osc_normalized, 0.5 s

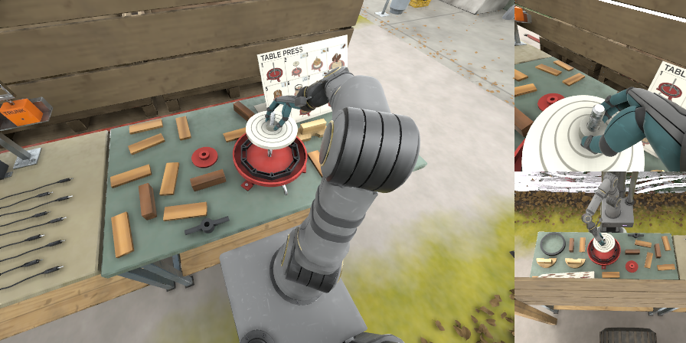R 453 -81 212, -7 49 -87, 99 15 0, 27, tips 14 18 105, 21 58 106, 6 58 105. Base. Camera 7 134 654, 54 -20 -82, -34 -94 0

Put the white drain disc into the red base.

[-0.001, -0.003, -0.547, 0.000, 0.000, 0.000, 0.68, 0.000, 0.000, 0.000, 0.000, 0.000, 0.000, 0.000, 0.000, 0.000, 0.000, 0.000, 0.000]
